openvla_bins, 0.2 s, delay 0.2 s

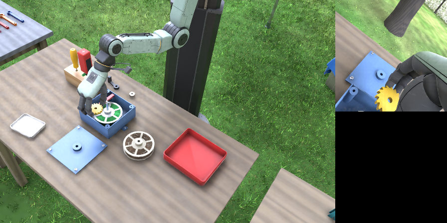R -290 -16 1196, -8 67 73, -60 55 -58, 45, tips 19 25 148, 30 89 150, 8 89 150, -13 51 67. Camera 1021, 7 -67 -74

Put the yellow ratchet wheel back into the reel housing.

136 121 143 128 128 128 69 128 128 128 128 128 128 128 128 128 128 128 128
